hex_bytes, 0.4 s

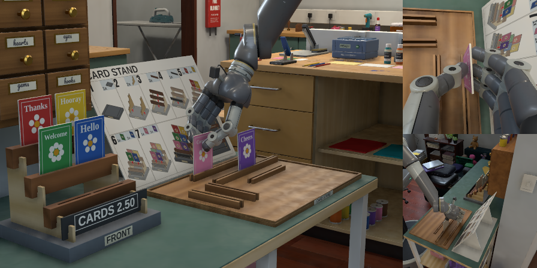R 7 350 1484, -47 80 -37, -74 -11 67, 0, tips 0 -14 177, 30 9 178, 0 9 179, -30 9 179. Base. Camera 448, 0 22 98, 100 0 0

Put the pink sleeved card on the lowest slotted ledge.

88781F74F800800800FFF80085C7D28007CC7EC8007D77E78007DA7E6800800800
